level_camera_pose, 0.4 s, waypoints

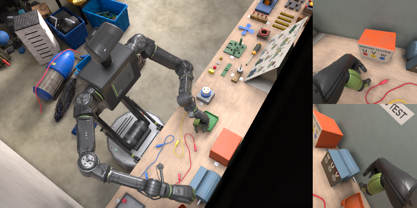R 14 1332 239, 24 97 -9, 97 -24 -3, 11, tips 15 28 124, 15 65 125, 6 44 74, -10 41 66, -21 39 59. L 98 1397 591, -13 87 -47, -98 -18 -6, 11, tips 15 -28 124, 15 -65 125, 6 -43 74, -10 -40 66, -21 -39 59. Base. Camera 1492, -9 87 48, 99 10 0
R503833310524597491597476497011t500500500i500500500m500500500r500500500l500500500 L525849398487587453402482494011t500500500i500500500m500500500r500500500l500500500 B500500500

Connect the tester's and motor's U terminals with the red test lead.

R495853327507593536600495496012m500500499 L520857392501590457401496489011i499500500
